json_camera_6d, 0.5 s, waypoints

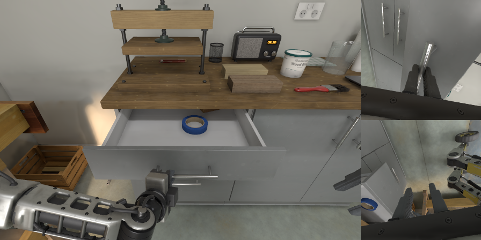R 313 143 324, -27 68 68, -1 71 -71, 33. L -29 167 522, 24 -15 96, 0 -99 -16, 12. Base. Head 0 35. Camera 474, 0 -82 -57
{"right": {"position": [0.313, 0.143, 0.324], "rotation": [0.962, 0.202, 0.184, -0.013, 0.706, -0.708], "gripper": 0.033}, "left": {"position": [-0.029, 0.167, 0.522], "rotation": [-0.970, -0.042, 0.239, 0.004, -0.987, -0.160], "gripper": 0.012}, "base": [0.000, 0.000, 0.000], "head": [0.002, 0.611]}

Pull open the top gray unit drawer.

{"right": {"position": [0.313, 0.143, 0.324], "rotation": [0.962, 0.206, 0.177, -0.021, 0.706, -0.708], "gripper": 0.033}, "left": {"position": [-0.029, 0.179, 0.506], "rotation": [-0.969, -0.044, 0.241, 0.007, -0.988, -0.154], "gripper": 0.000}, "base": [0.000, 0.000, 0.000], "head": [0.000, 0.617]}
